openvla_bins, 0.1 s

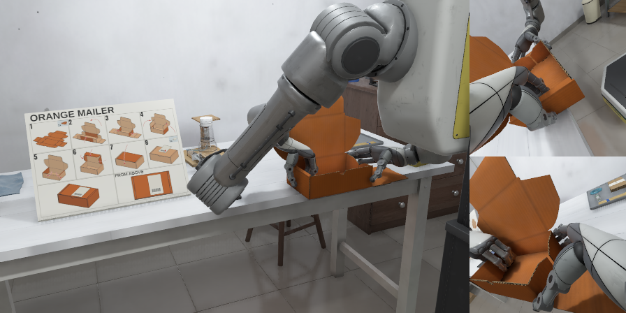R 382 41 1314, -83 54 -14, -35 -31 89, 104, tips 8 -16 129, 27 131 123, 8 130 125, -11 122 126. L 196 76 1263, 3 95 32, -94 14 -32, 24, tips 16 -32 133, 25 -71 135, 7 -74 134, -11 -72 131. Base. Camera 1263, -3 -95 -32

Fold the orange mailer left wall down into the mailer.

128 128 128 128 128 128 255 128 126 128 128 129 128 128 129 128 128 128 128 127 128 128 128 128 128 15 128 126 127 128 130 127 128 130 128 128 129 128 128 128 128
